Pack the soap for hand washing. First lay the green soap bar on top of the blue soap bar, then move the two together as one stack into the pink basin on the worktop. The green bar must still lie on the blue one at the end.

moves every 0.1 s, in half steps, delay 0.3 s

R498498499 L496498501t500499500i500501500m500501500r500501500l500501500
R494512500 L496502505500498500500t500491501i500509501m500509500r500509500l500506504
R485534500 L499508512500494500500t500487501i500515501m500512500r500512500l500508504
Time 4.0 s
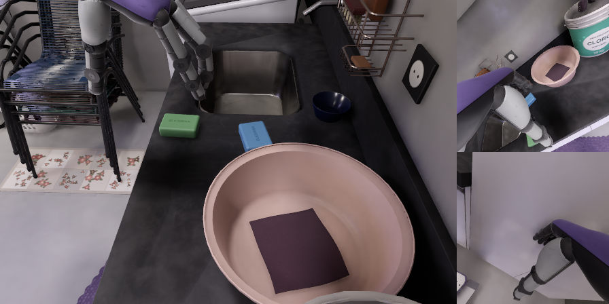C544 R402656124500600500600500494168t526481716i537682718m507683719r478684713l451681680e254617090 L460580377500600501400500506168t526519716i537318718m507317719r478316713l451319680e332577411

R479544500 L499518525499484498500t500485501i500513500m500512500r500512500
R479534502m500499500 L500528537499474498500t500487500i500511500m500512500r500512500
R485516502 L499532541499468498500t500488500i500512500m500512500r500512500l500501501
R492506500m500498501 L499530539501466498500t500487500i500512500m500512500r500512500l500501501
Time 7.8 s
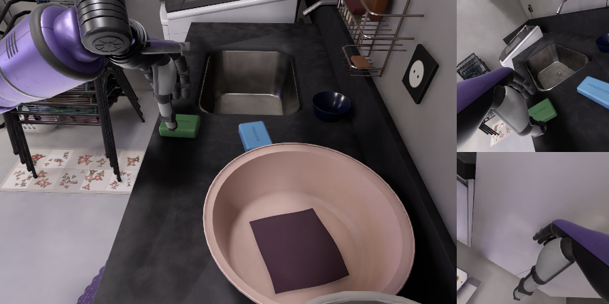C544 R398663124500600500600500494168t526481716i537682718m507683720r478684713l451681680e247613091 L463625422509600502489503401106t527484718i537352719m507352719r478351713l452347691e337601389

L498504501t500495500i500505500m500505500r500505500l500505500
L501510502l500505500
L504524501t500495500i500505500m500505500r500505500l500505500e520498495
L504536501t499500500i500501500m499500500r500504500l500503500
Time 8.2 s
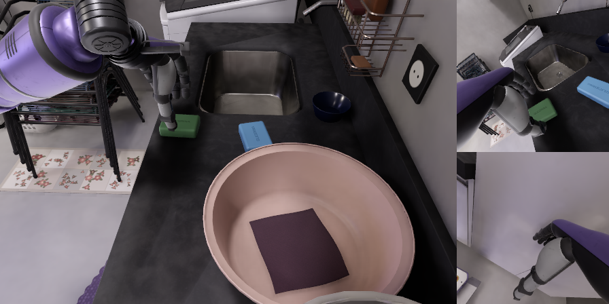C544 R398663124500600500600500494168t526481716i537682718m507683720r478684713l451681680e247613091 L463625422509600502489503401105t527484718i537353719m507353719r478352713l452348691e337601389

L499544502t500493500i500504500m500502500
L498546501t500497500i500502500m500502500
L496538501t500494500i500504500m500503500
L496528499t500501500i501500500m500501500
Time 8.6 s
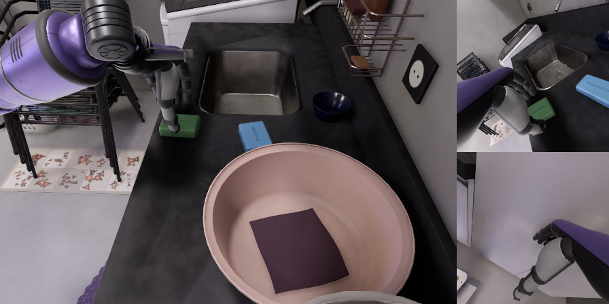C544 R398663124500600500600500494168t526481716i537682718m507683720r478684713l451681680e247613091 L464631422508600502489503401095t526479718i537358719m507357719r478358713l452355691e336602388

L496514499i500499500
hold
Lt500501500
hold
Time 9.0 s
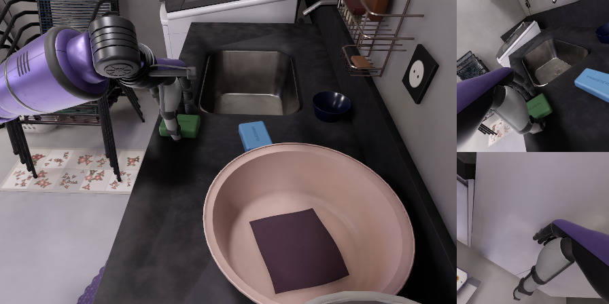C544 R398663124500600500600500494168t526481716i537682718m507683720r478684713l451681680e247613091 L464638422509600502489503401088t527475718i537361719m507360719r478359713l452355691e334604386

L498500501t500499500i500501500m500501500r500501500l500501500
Lt500491500i500509500m500509500r500509500l500509500
Lt500488500i500512500m500512500r500512500l500512500
Lt500489500i500512500m500512500r500512500l500511500
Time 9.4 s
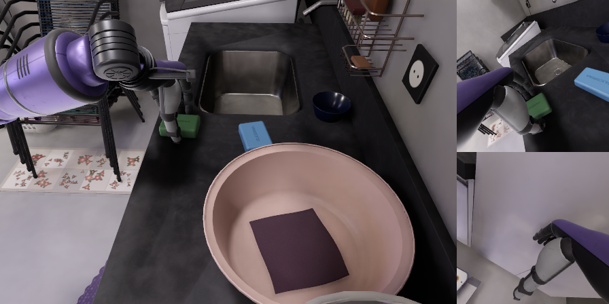C544 R398663124500600500600500494168t526481716i537682718m507683720r478684713l451681680e247613091 L464639422509600502489503401089t526476718i537360719m507360719r478359713l452356691e334604386

Lt500501500i500500499m500499500r500505500l500505500
Lt500493498i500503499m500500499
Lt501478495i500509498m500503498r500503499
Lt502466493i500516498m500508498r500505499
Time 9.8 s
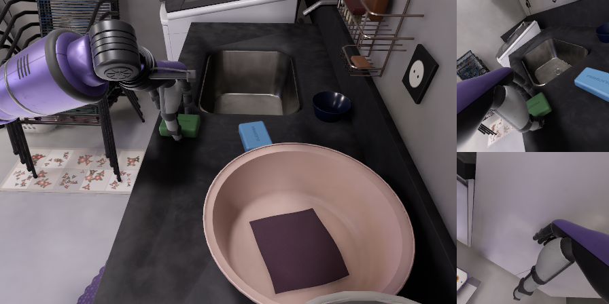C544 R398663124500600500600500494168t526481716i537682718m507683720r478684713l451681680e247613091 L464639422509600502489503401070t527467718i537371719m507371720r478372713l452369691e334604386

Lt502469493i499517497
L496492499t501467493i499521497m501511498l500504500
L496482499r500506499
L502462499i500521496
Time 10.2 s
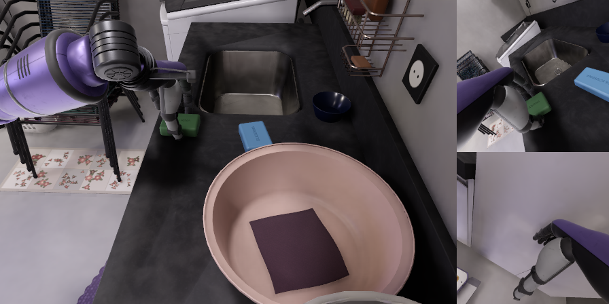C544 R398663124500600500600500494168t526481716i537682718m507683720r478684713l451681680e247613091 L464639422509600502489503401066t528463717i537371719m507371719r478372713l452369691e334604386

L511440497500502500500i500520496e556478509
L525434492500510500500e558472516
L539444488499524502500
L545460488499534502500
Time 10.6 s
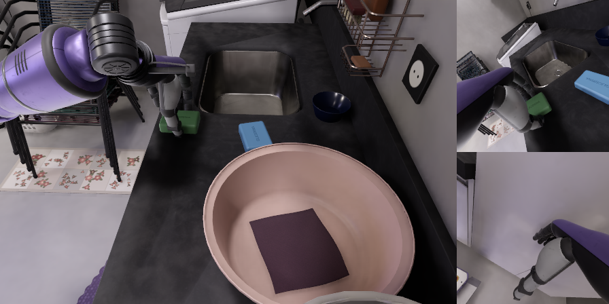C544 R398663124500600500600500494168t526481716i537682718m507683720r478684713l451681680e247613091 L466632422510599503489504401066t527464717i537372719m507372719r478373713l452373691e337603388

L545472488498536499500
L541480489499536498500
L536484489499536496500
L536488489500536494500
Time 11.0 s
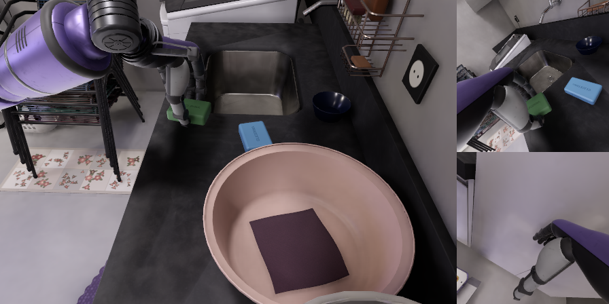C544 R398663124500600500600500494168t526481716i537682718m507683720r478684713l451681680e247613091 L475623419507600501468503405066t527464717i537372719m507372719r478373713l452373691e342597393

L536490489498534493500e509484511
L536494491498534493500
L535492493500534494500
L534494491500534494500
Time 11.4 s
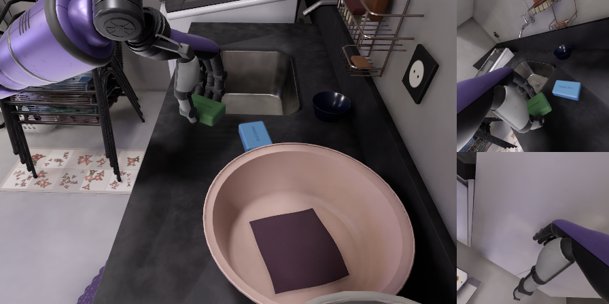C544 R398663124500600500600500494168t526481716i537682718m507683720r478684713l451681680e247613091 L484621416507600498444502417066t527464717i537372719m507372719r478373713l452373691e342592397

L534494491500534494500
L534496489500534494500
L536498489500532494500
L538498490500532494500
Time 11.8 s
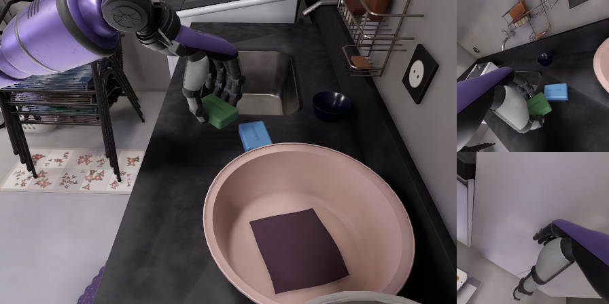C544 R398663124500600500600500494168t526481716i537682718m507683720r478684713l451681680e247613091 L492621414506600496424501435066t527464717i537372719m507372719r478373713l452373691e343588401

L541498489498534493500
L543500487498534493500t500466492m500509498r501505499
L547500488498532491500
L552504486500528492500
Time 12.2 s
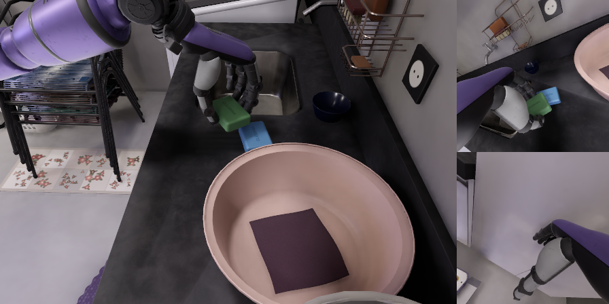C544 R398663124500600500600500494168t526481716i537682718m507683720r478684713l451681680e247613091 L501621411503600494409500458066t527464717i537372719m507372719r478373713l452373691e347583403

L556510485500520492500
L546514484500512492500
L526516491
L507512496
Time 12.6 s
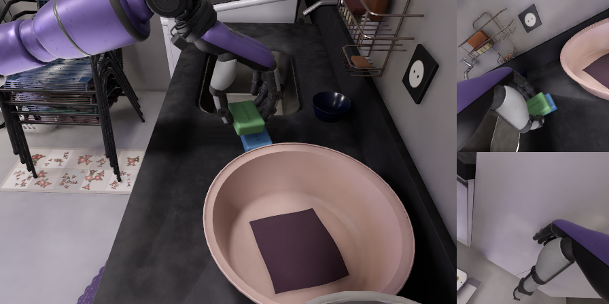C544 R398663124500600500600500494168t526481716i537682718m507683720r478684713l451681680e247613091 L512624408501600492402500480066t527464717i537372719m507372719r478373713l452373691e358579402

hold
hold
R496500499
L496502501
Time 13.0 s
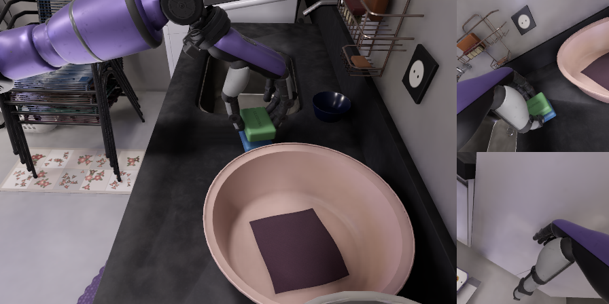C544 R398663125500600500600500494168t526481716i537682718m507683720r478684713l451681680e247613091 L516626407504600492402502481066t527464717i537372719m507372719r478373713l452373691e360581400

L496506501501500498500
L493512502501502498500
L494516500
L494514500
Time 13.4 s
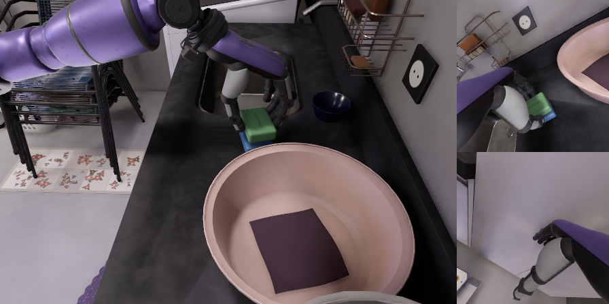C544 R398663124500600500600500494168t526481716i537682718m507683720r478684713l451681680e247613091 L517627407505600492402504481066t527464717i537372719m507372719r478373713l452373691e359581400

L496508501
L496502501
hold
Lt499467493
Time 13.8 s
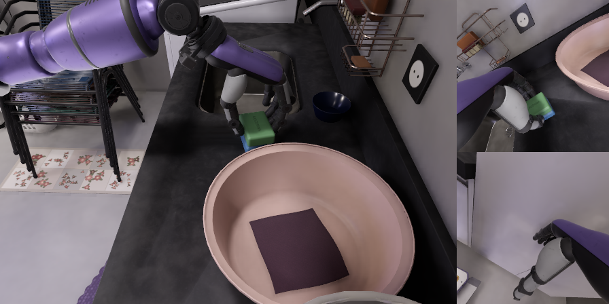C544 R398663124500600500600500494168t526481716i537682718m507683720r478684713l451681680e247613091 L516631407506600492402504482066t527464717i537372719m507372719r478373713l452373691e358583399

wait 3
L496498501
L494498500
hold
L496498501
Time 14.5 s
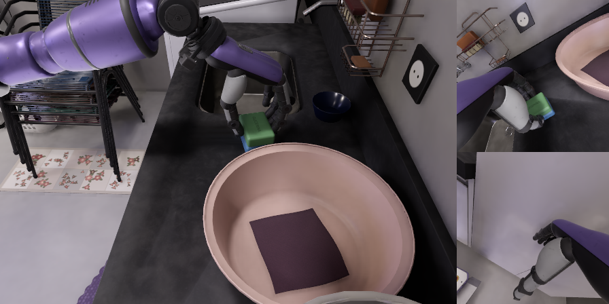C544 R398663124500600500600500494168t526481716i537682718m507683720r478684713l451681680e247613091 L516631407506600492402504482066t527464717i537372719m507372719r478373713l452373691e358583399

hold
hold
L496500501t500483497i500510498m500505499r500503500
L496502501500500500500t501500500i500499500m500500501r500501500
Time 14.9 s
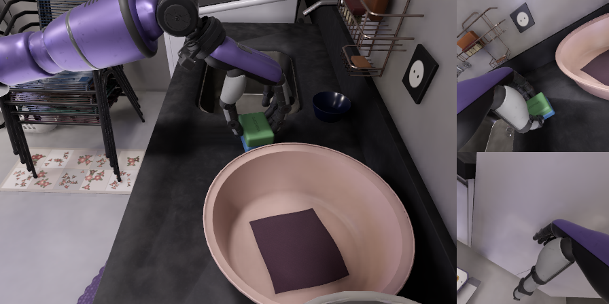C544 R398663124500600500600500494168t526481716i537682718m507683720r478684713l451681680e247613091 L516631407506600492402504482066t527464717i537372719m507372719r478373713l452373691e357583399

Lt500501500i500498500m500498500r500499500l500498500
Lt500502500i500497500m500497500r500497500l500497500
Lt500503500i500497500m500496499r500496500l500495500
Lt500508500i500493500m500493500r500491500l500488500
L498504499t499509500i500492500m500492500r500490500l500488500
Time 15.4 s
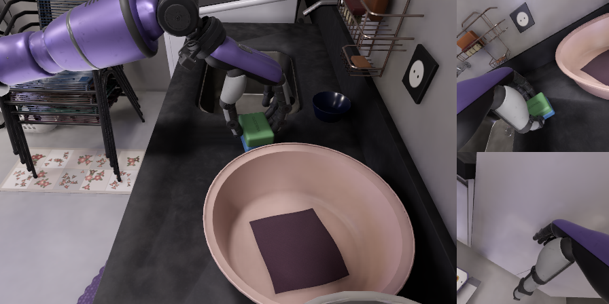C544 R398663124500600500600500494168t526481716i537682718m507683720r478684713l451681680e247613091 L516631407505600492402504482071t527467718i537369719m507370719r478371713l452371691e357583399

L498512499l500491500
L500526500
L499532502499498502500
L499528502
